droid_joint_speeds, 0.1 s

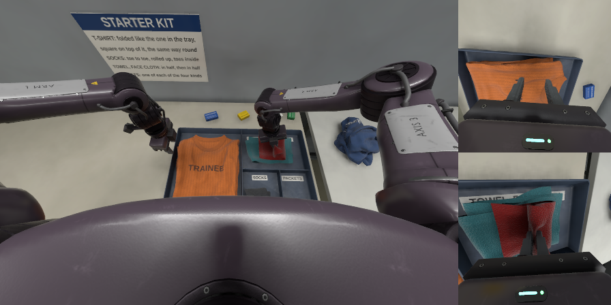R joints 87 22 -123 82 -73 -9 -27, 491 -221 80, 3 -35 -94, -1 -94 35, 8. L joints 102 55 -119 116 -68 -6 58, 425 236 180, 8 1 -100, 100 -3 8, 44. Torso joints 854. Base. Head 0 63. Camera 120 1 725, 45 0 -89, 0 -100 0

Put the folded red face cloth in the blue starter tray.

[-0.10, -0.19, -0.03, -0.20, -0.03, -0.03, 0.04, 0.96, 0.00, 0.00, 0.00, 0.00, 0.00, 0.00, 0.00, 0.60, 0.000, 0.000, 0.000, 0.00, 0.00, 0.00]
